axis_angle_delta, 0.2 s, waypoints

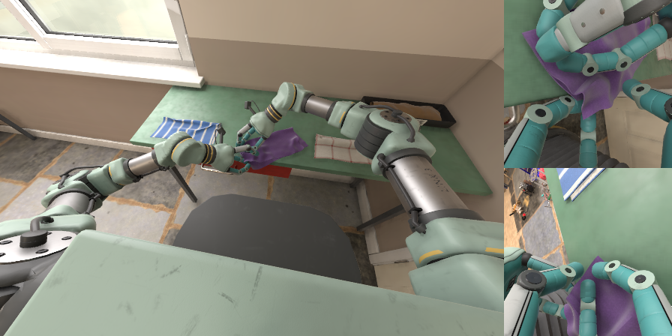R 510 126 759, -34 62 -71, 33 -62 -71, 12, tips 0 -14 147, 12 7 147, -12 7 147. L 446 95 740, 39 -65 -65, 33 -55 76, 31, tips 0 51 147, 8 -5 146, -9 -5 147. Base. Head 10 56. Camera 95 14 1243, 55 10 -83, 17 -98 0

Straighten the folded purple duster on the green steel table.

right position: 0.0 0.0 -0.2; rotation: -0.95 -0.21 -0.25 0.1; gripper: 1.5; index: 0.0 0.1 0.0; middle: -0.2 0.4 0.2
left position: 0.1 0.0 0.6; gripper: 3.1; thumb: 0.0 -0.1 0.0; index: 0.0 0.0 0.0; middle: 0.0 0.0 0.0
base: 0.0 0.0 0.0
